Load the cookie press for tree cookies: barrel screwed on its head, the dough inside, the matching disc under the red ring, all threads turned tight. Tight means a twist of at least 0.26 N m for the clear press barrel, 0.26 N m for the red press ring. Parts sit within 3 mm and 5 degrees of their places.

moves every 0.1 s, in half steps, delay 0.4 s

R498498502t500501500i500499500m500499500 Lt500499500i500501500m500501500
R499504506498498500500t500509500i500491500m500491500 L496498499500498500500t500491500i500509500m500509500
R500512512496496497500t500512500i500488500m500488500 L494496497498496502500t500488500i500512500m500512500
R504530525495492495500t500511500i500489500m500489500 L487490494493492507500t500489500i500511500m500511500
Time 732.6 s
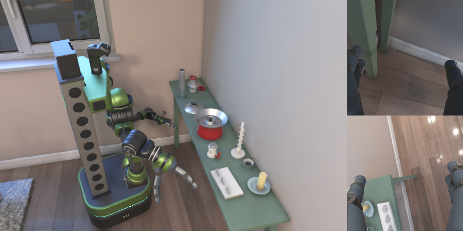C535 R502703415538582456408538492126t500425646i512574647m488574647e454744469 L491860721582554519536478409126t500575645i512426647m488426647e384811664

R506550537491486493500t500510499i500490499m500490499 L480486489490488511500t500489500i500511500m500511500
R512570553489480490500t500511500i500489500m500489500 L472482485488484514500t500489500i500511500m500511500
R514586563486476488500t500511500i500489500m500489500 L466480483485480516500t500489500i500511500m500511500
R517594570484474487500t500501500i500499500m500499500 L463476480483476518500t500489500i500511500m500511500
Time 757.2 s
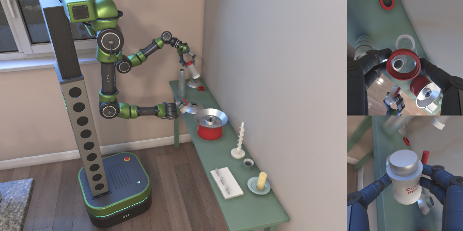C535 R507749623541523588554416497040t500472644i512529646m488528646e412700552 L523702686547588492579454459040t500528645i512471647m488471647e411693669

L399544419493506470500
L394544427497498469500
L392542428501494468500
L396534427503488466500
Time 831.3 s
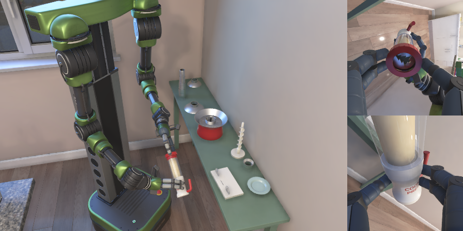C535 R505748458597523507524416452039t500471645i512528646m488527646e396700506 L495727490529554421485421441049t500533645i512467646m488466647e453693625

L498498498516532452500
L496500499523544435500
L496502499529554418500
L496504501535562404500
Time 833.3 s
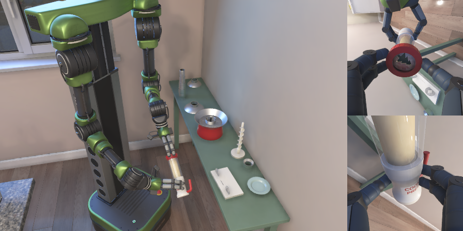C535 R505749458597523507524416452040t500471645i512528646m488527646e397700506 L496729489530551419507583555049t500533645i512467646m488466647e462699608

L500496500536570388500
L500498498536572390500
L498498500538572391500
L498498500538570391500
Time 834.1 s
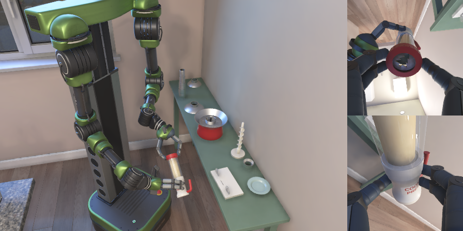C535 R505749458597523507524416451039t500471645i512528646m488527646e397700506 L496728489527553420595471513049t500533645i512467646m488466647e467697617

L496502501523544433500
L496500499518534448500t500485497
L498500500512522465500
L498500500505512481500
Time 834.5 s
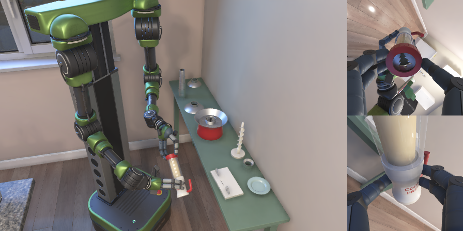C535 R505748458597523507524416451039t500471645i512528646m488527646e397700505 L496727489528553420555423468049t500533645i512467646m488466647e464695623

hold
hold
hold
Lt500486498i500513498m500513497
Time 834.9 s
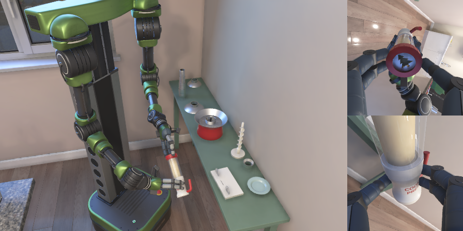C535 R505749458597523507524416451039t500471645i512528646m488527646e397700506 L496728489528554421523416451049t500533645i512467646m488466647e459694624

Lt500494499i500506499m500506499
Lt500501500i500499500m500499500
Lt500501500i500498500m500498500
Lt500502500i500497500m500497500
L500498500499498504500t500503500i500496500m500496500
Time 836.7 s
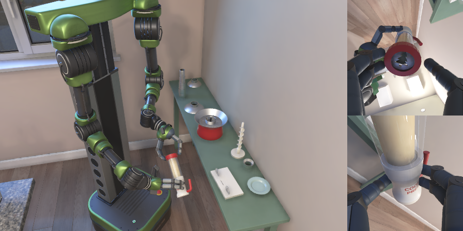C535 R505749458597523507524416451039t500471645i512528646m488527646e397700506 L496728489528551419594467511062t500540645i512461646m488460646e467696619

L496500501465430608500
L496500501464430610500
L496500501462430609500
L496500501463430607500
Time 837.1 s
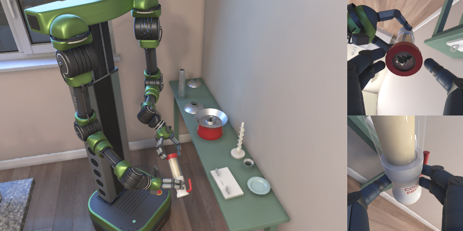C535 R505749458597523507524416452039t500471645i512528646m488527646e396700506 L496728489529551419579536550062t500540645i512461646m488460646e467698612

L496498501463432607500
L496498499463432607500
L496498499463432607500
L496498499463430607500
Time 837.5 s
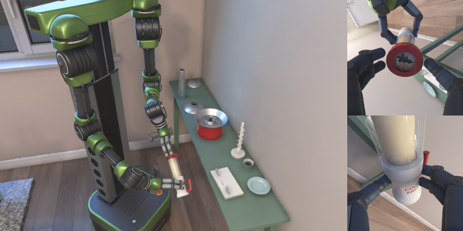C535 R505749458597523507524416452039t500471645i512528646m488527646e396700506 L496729489531551419512582556062t500540645i512461646m488460646e464699609

L496496501462430609500
L498496502460430609500
L498496502461432607500
L498496502461430607500
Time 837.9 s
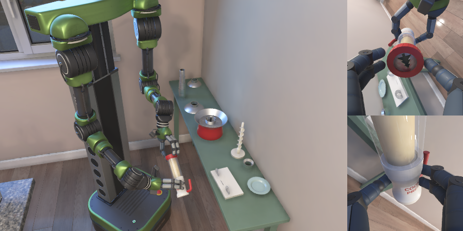C535 R505749458597523507524416452039t500471645i512528646m488527646e396700506 L495729489532552420447579530062t500540645i512461646m488460646e459699609

L498498502461430607500
L498498502461430607500
L500496500461434603500
L500498502465438594500
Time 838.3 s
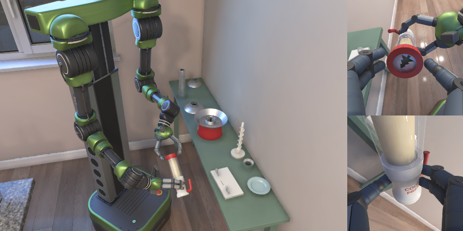C535 R505749458597523507524416452039t500471645i512528646m488527646e396700506 L495728489531554422405520476062t500540645i512461646m488460646e454698612

L502498500468442586500
L502500502475454569500
L502500502482464552500
L500500502486474538500
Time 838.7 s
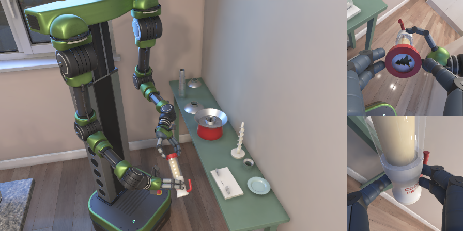C535 R505748458597523507524416452039t500471645i512528646m488527646e396700506 L495728489530554421427460445062t500540645i512461646m488460646e450695617

L500498502488476535500
L500498502489480531500
L498500502493486521500
L498500502496494510500
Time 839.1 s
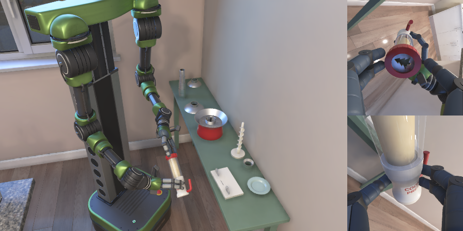C535 R505748459597523507524416452039t500471645i512528646m488527646e396700506 L496728489529554421475425439062t500540645i512461646m488460646e452694622

hold
hold
hold
Lt500495500i500505500m500505500
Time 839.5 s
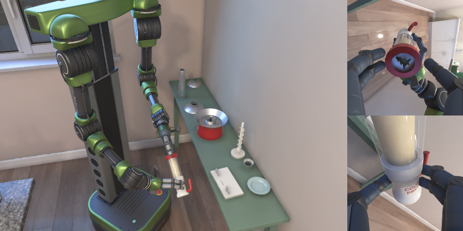C535 R505748459597523507524416452039t500471645i512528646m488527646e396700506 L496728489528554421494419442062t500540645i512461646m488460646e455694623

hold
Lt500495500m500505500
Lt500495500i500505500m500505500
Lt500495500m500505500
L500498502500500498500t500500501i500500501m500501500
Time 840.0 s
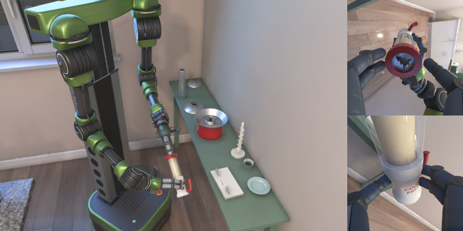C535 R505748459597523507524416452039t500471645i512528646m488527646e396700506 L496728489528554421495419442060t500539645i512462646m488461646e455694623

L500498500502506488500t500489498i500508499m500509499
L500498500506514477500t500477493i500517496m500518496
L498498500512524465500t500468488i500525493m500525493
L496498499515530458500t500471489m500525493
L496500501518532452500t500470489i500526493m500527493
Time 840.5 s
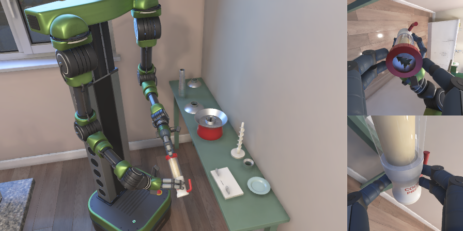C535 R505748458597523507524416451039t500471645i512528646m488527646e397700506 L496728489529554421495419442052t500534646i512466646m488465647e455694624

L498500502518532450500
L498500502523542435500
L498500502530554416500
L498502502536566402500
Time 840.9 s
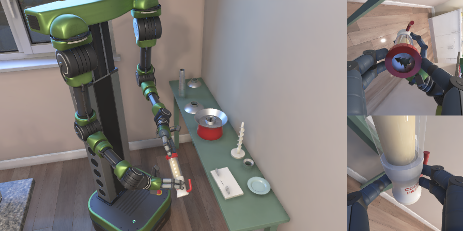C535 R505748458597523507524416451039t500471645i512528646m488527646e396700506 L496727488529554421473425440047t500531645i512467646m488466646e453694622

L498502502539570395500
L499504504539570395500
L499502504537570394500
L499502504537570394500
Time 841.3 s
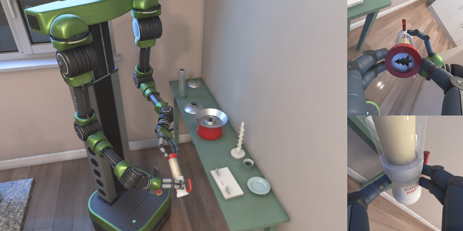C535 R505748459597523507524416451039t500471645i512528646m488527646e396700506 L495728488530554421440446441047t500531645i512467646m488466646e450695618

L499502504539570393500
L502500502539568393500
L502500502537568393500
L502498502537568393500
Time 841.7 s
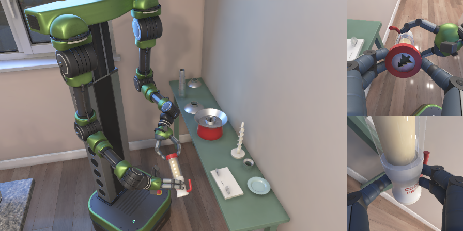C535 R505748458597523507524416451039t500471645i512528646m488527646e397700506 L495728488531553421405518475047t500531645i512467646m488466647e453697613

L502498502537568393500
L502498502537568393500
L502498502537568393500
L502498502535568392500
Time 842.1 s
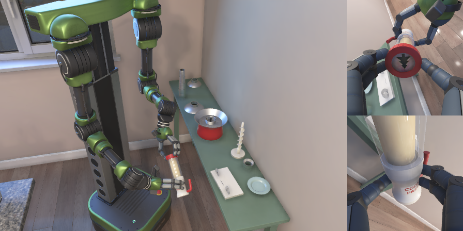C535 R505748458597523507524416451039t500471645i512528646m488527646e397700506 L495729489530552420436574523047t500531645i512467646m488466647e458699609

L502498502535568392500
L502496502535568392500
L500496502535568392500
L500496500535570392500
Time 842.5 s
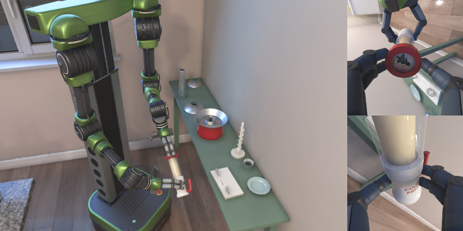C535 R505748458597523507524416451039t500471645i512528646m488527646e397700506 L496729489529552420509582556047t500531645i512467646m488466647e463699608

L500496500535570392500
L500496500535570392500
L500496502535570392500
L498498502535570392500
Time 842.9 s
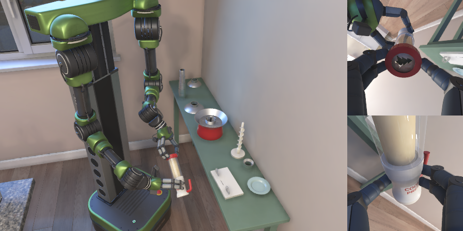C535 R505748458597523507524416451039t500471645i512528646m488527646e397700506 L496729489529552419576539552047t500531645i512467646m488466647e466699611

L498496500535568394500
L496498499531562404500
L498498502527554417500
L498498502524548427500
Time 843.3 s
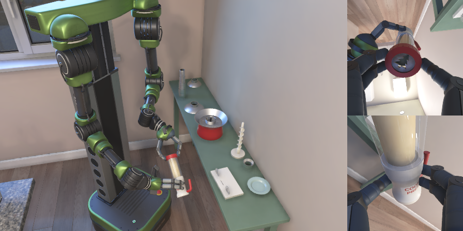C535 R505748458597523507524416451039t500471645i512528646m488527646e397700506 L496728488528553419596480520047t500531645i512467646m488466647e467697617

L498498502520540438500
L496498501516532450500
L498500502511522467500
hold
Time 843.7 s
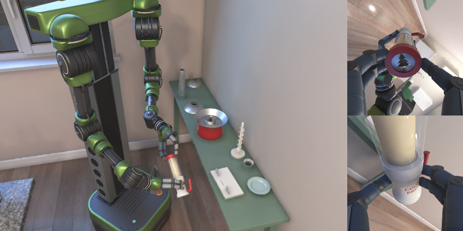C535 R505748459597523507524416451039t500471645i512528646m488527646e397700506 L496728488528554420559425470047t500531645i512467646m488466647e464695622

hold
hold
hold
hold
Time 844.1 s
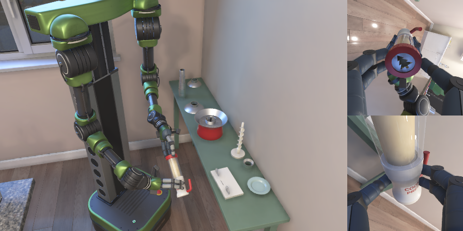C535 R505748459597523507524416451039t500471645i512528646m488527646e396700506 L496728488528554421527416452047t500531645i512467646m488466647e459694624

hold
hold
L498498502
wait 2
Lt500485496i500514497m500514497
Lt500499500i500501500m500501500
Lt500501500i500499500m500499500
L498498502t500502500i500497500m500497500
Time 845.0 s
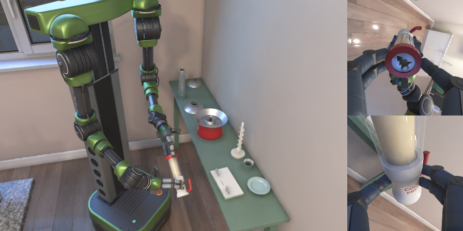C535 R505748459597523507524416452039t500471645i512528646m488527646e396700506 L496728488528554421522416450049t500532645i512466646m488466647e459694624

Lt500503500i500497500m500497500
L498498502498498502500t500506500i500495500m500495500
L498498502494490515500t500506500
L498498502489480531500i500498500m500499500
L500498502486474540500
L502500502481464554500t500501501
L502500502474450575500
L500502502469438594500
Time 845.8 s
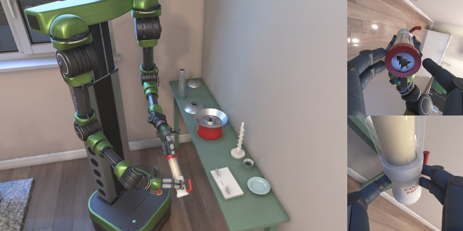C535 R505748459597523507524416452039t500471645i512528646m488527646e396700506 L496728488528554420525416452060t500538645i512461646m488460647e459694624

Ri500473490 L498506502465432606500
L497506504465430608500
L497504504465430608500
L497502504465430608500
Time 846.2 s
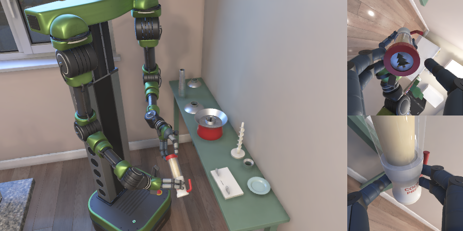C535 R505748459597523507524416452039t500471645i512528646m488527646e396700506 L496727488528552419559425471063t500540646i512460646m488460647e463695623

L496502501465430608500
L496502501465430608500
L496500501465430608500
L496500501465430608500
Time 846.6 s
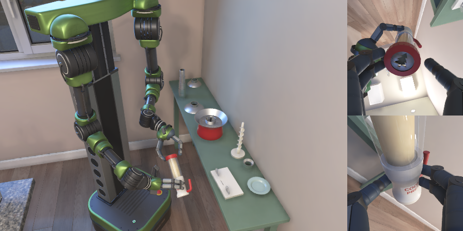C535 R505749458597523507524416452039t500471645i512528646m488527646e397700506 L496728489528551419596477518063t500540646i512461646m488460647e467697617

L496500501465430608500
L496500501462430609500
L496498501462430609500
L496498501463434604500
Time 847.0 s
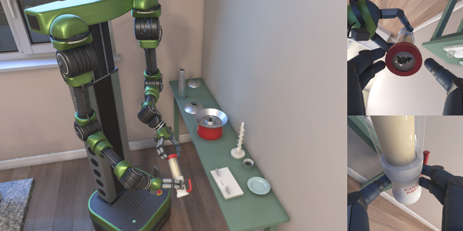C535 R505749458597523507524416452039t500471645i512528646m488527646e396700506 L496729489529551419578537551063t500540646i512461646m488460647e466699611

L496498501467440596500
L496498501474452575500
L498498502485472544500
hold
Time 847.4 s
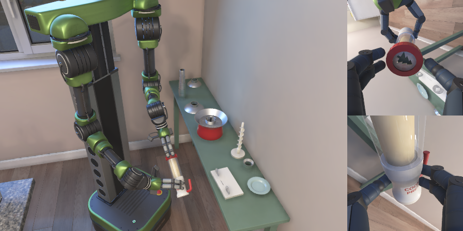C535 R505749458597523507524416452039t500471645i512528646m488527646e396700506 L496729489531551420500584554063t500540646i512461646m488460647e463699608

hold
hold
Lt500497500i500503500m500503500
L498498502500500502500t500495500i500505500m500505500
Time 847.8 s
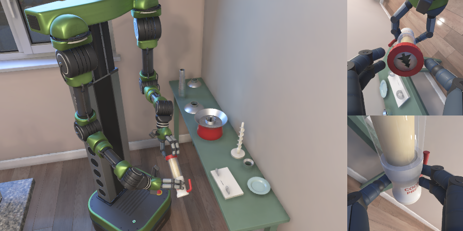C535 R505749458597523507524416452039t500471645i512528646m488527646e396700506 L496729489532552421446579530063t500540646i512461646m488460647e459699608

Li500505500m500505500
Lt500495500i500505500m500505500
Lt500495500i500505500m500505500
L498500500501502496500t500499500i500505500m500505500
L498500500504508486500t500494498m500504499
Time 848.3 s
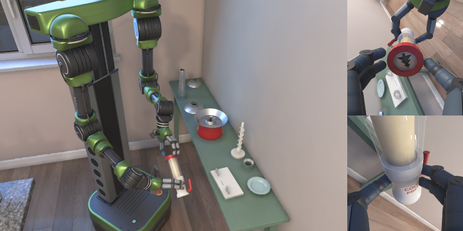C535 R505749458597523507524416452039t500471645i512528646m488527646e396700506 L495729489531552420445578529058t500538646i512463646m488463647e459699608

L500500502509520471500t500482495i500512497m500512497
L500500502519538442500t500470490i500520495m500520495
L500500502530556416500t500468488i500524493m500524493
L500498502536566398500i500525493m500525493
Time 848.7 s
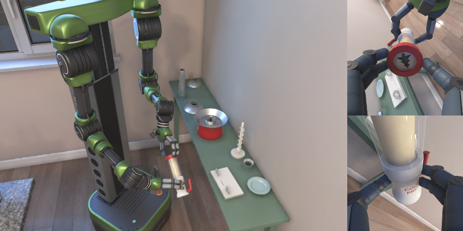C535 R505748458597523507524416451039t500471645i512528646m488527646e397700506 L495729489531552420444578529051t500535646i512467647m488467647e459699608

L502498502537568393500m500526493
L502498502537568393500t500470490
L502498502538570391500
L502496502538570391500
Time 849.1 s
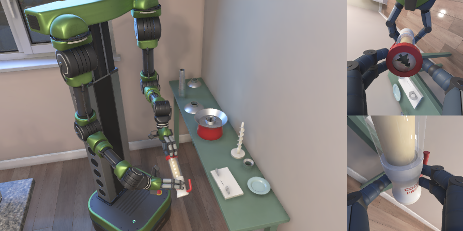C535 R505748458597523507524416451039t500471645i512528646m488527646e396700506 L496729489530551420477586546047t500532644i512467646m488468646e461699608

L500496502538570391500
L500496502538568391500
L500496502538568391500
L500496500535568392500
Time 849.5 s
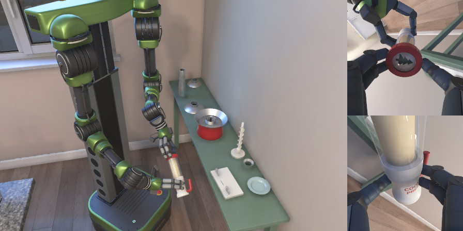C535 R505749458597523507524416451039t500471645i512528646m488527646e397700506 L496729489529551419544568559047t500532644i512467646m488468646e465699609

L500496502535570392500
L500496502535570392500
L500498502535566394500
L498498502528554415500
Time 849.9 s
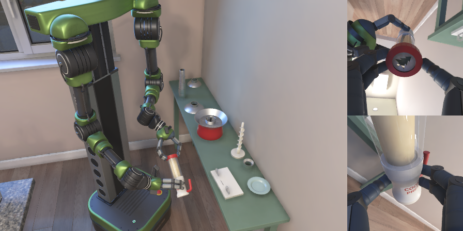C535 R505748459597523507524416451039t500471645i512528646m488527646e397700506 L496729488527552419595498531047t500532644i512467646m488468646e467698614

L498498502518538440500
L500498502509520467500
Rt500533487i500475491m500477493
hold
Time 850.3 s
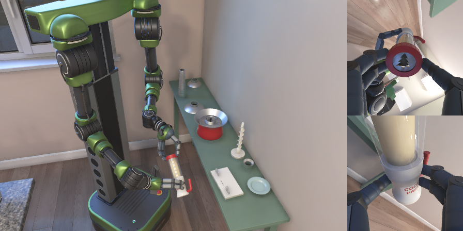C535 R505748459597523507524416451039t500471645i512528646m488527646e397700506 L496728488527554420576437483047t500532644i512467646m488468646e465696621

hold
Lt500477493i500520495m500520495
Lt500492499i500507499m500507499
L498496500499502496500t500501500i500499500m500499500
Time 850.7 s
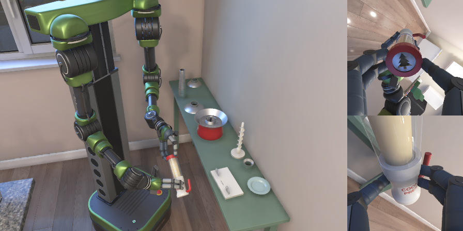C535 R505748458597522506522416451039t500469646i512526644m488525644e396700506 L496729488528555421554423466047t500532644i512467646m488468646e463695623

L498496500t500502500i500498500m500498500
Lt500503500i500498500m500497500
Rt500535486i500476492 L498496502t500504500i500498500m500496500
L494492511t500510500i500492500m500490500
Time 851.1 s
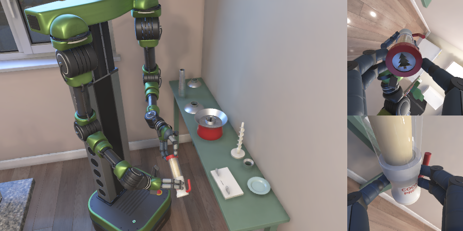C535 R505748458597522506522416450039t500469646i512526644m488525644e396700506 L496729488528554421554423466049t500533645i512466646m488467646e463695623

L492482523t500509501i500491500m500490500
L496462538m500494500
L503438547i500498500
L513414549i500501500
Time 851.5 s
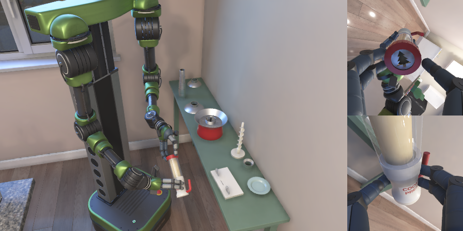C535 R505749459597523507524416451040t500470646i512526645m488526645e396700506 L496728488528554420553422466057t500536645i512461647m488463646e463695623

L521400548t500501500i500502500
L525392546
L527394545
L522408538
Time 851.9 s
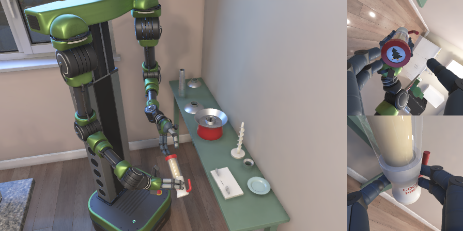C535 R505749459597523507524416452040t500470646i512526645m488526645e396700506 L496721495528554420552422466072t500544646i512454647m488456647e462692629

L518428529
L509456518
hold
hold
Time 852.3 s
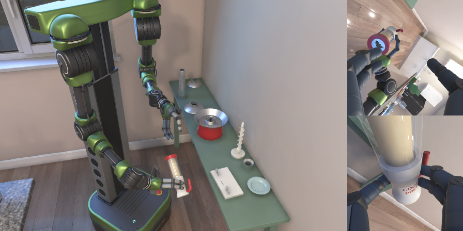C535 R505748459597523507524416452040t500470646i512526645m488526645e396700506 L500702503528554421553422466072t500545646i512456647m488456647e454687636

hold
hold
hold
R498498502502500500500
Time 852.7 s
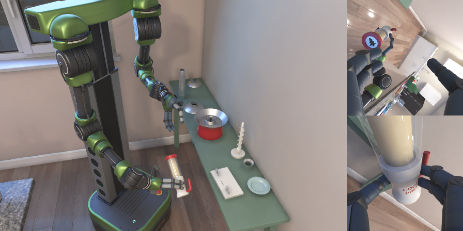C535 R505748459597523507524416452040t500470646i512526645m488526645e396700506 L502695506528554420552422466072t500545646i512456647m488456647e449686638

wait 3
R507498509504502501500t500535485i500477492m500478493
R515498521510502502500
R528498539518504501500
R540496557528506502500
R551494575536510504500 L500500500
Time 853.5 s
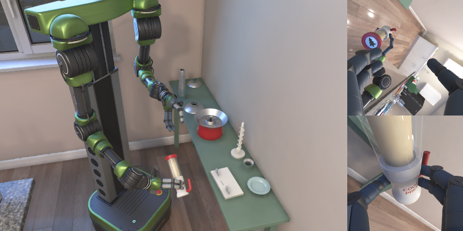C535 R505749459597523507524416451040t500470646i512526645m488526645e396700506 L502695506528554420552422466072t500545646i512456647m488456647e449686638

R555492588542512505500
R554490594544512505500
R554488596544514505500 L498500502
R554486596544514505500
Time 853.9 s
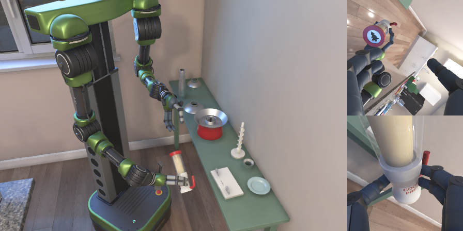C535 R511748466597524507523423441039t500470645i512527645m488526645e396700504 L502695506528554420552422466072t500545646i512456647m488456647e449686638

R556488596544514505500
R560490595544514505500
R566494594543516507500
R574500593543518507500
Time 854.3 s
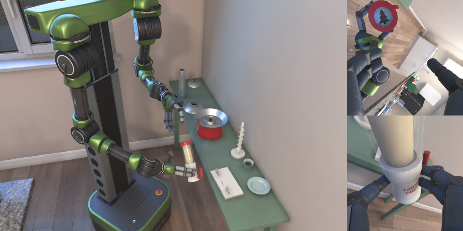C535 R521747483597526505519441421039t500470645i512527645m488526645e395700501 L502695506528554420552422466072t500545646i512456647m488456647e449686637

R583506590541518507500
R589512587540518506500
R596518582536516506500
R598524574534516505500
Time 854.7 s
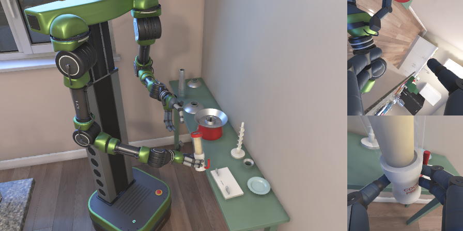C535 R530746497596528503514462409039t500471645i512527645m488527645e398701497 L502695506528554420552422466072t500545646i512456647m488456647e449686638

R595528564530514505500
R581530549524512504500
R563530536516510503500
R537528520510506502500
